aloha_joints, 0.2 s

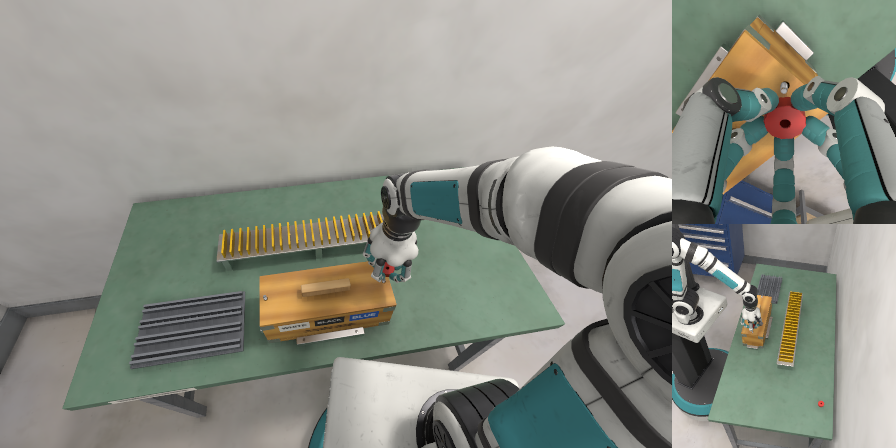R joints -20 -2 136 0 46 -164, 384 117 203, 0 0 -100, -100 -7 0, 27, tips 0 -21 146, 22 -7 146, 13 18 146, -13 18 147, -20 -6 147. Torso joints 667. Base. Camera 15 196 826, 61 7 -79, 12 -99 0
[-0.344, -0.036, 2.377, -0.003, 0.799, -2.866, 0.17, 0.000, -0.021, 0.146, 0.022, -0.007, 0.146, 0.013, 0.018, 0.146, -0.013, 0.018, 0.147, -0.020, -0.006, 0.147, 0.667, 0.000, 0.000, 0.000]

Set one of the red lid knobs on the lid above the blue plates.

[-0.347, -0.009, 2.386, -0.003, 0.762, -2.863, 0.08, 0.000, -0.011, 0.142, 0.010, -0.002, 0.140, 0.005, 0.009, 0.140, -0.004, 0.007, 0.141, -0.007, -0.004, 0.141, 0.667, 0.000, 0.000, 0.000]
